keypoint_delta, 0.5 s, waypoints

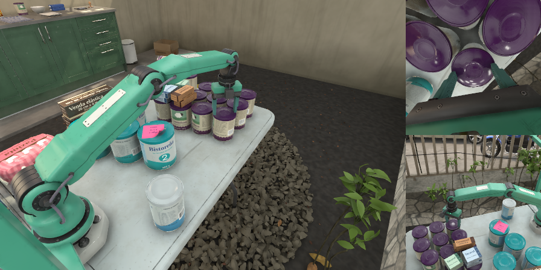R 92 466 760, 0 100 0, 98 0 22, 79. Camera 599, 0 62 79, 100 0 0

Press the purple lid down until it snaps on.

R489439490471500493532499507
